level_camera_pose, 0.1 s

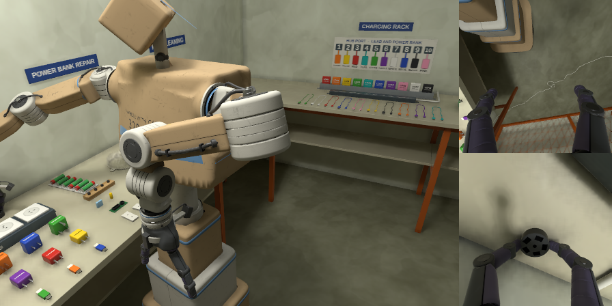R -923 719 973, -15 99 0, 3 0 -100, 40, tips 0 -30 146, 0 27 146. L -156 538 489, -1 100 0, 79 0 -61, 126, tips 0 75 146, 0 -74 147. Base. Camera 1587, -2 46 89, 100 4 0
R269680493485599500503500400040t500500500i500500500 L461635372499600500579500439126t500500500i500500500 B500500500

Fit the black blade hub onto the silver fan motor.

R269677493485599500503500400025t500520494i500470489
